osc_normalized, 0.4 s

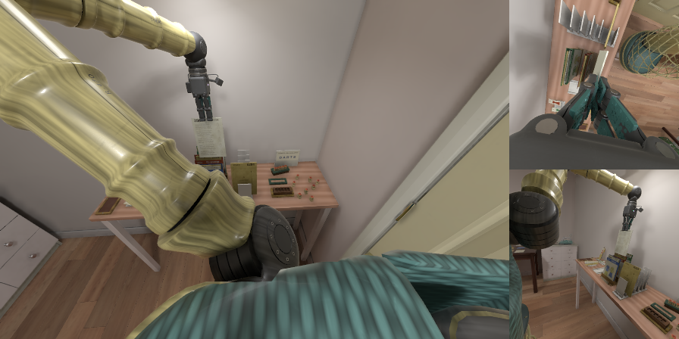R 315 -733 420, -3 12 -99, -14 98 12, 2. Head -85 41. Camera 58 -85 714, 7 -75 -66, -100 -9 0

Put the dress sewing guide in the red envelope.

[0.188, -0.120, -0.121, 0.025, 0.014, 0.005, 1.00, 0.000, 0.000]
